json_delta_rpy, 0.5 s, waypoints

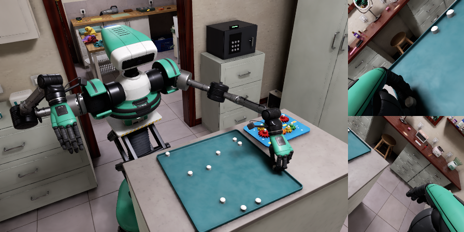R 359 -381 1148, 0 -1 -100, 100 -8 0, 96, tips 15 -12 123, 21 106 124, 4 106 125, -13 107 122, -28 104 102. L 734 298 892, 1 0 -100, -93 38 -1, 18, tips 15 -30 125, 24 -62 126, 6 -64 126, -10 -40 66, -21 -39 60. Base. Camera 1177 -467 1665, -72 45 -52, 57 82 -7

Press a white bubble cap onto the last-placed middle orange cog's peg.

{"right": {"position": {"x": -0.2, "y": -0.1, "z": 0.0}}, "left": {"position": {"x": -0.3, "y": -0.3, "z": -0.1}, "rotation": {"roll": 0.0, "pitch": -0.1, "yaw": 0.0}, "grip": 0.00, "thumb": {"thumb_x": 0.6, "thumb_y": -9.7, "thumb_z": -2.5}, "index": {"index_x": -0.5, "index_y": 7.2, "index_z": -1.6}, "middle": {"middle_x": 0.1, "middle_y": 6.2, "middle_z": -1.6}, "ring": {"ring_x": 0.0, "ring_y": 0.0, "ring_z": -1.0}, "little": {"little_x": 0.8, "little_y": 0.0, "little_z": -0.5}}, "base": {"forward": 0.0, "left": -0.1, "turn_left": 0.0}}
